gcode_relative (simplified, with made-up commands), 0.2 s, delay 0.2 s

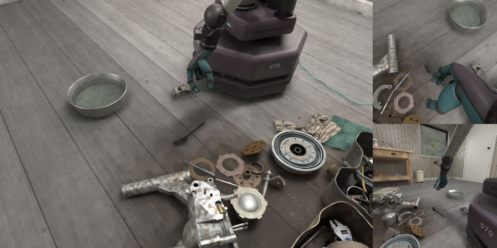R 371 376 263, -16 57 -80, 69 -52 -51, 40, tips 15 19 124, 24 74 125, 6 75 125, -10 40 66, -21 39 60. Camera 643 1070 844, -20 -67 -72, -96 29 -1

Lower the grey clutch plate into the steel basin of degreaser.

G91 G1 X-17.2 Y46.4 Z-19.5 A5.2 B4.5 C-7.4 S41.9
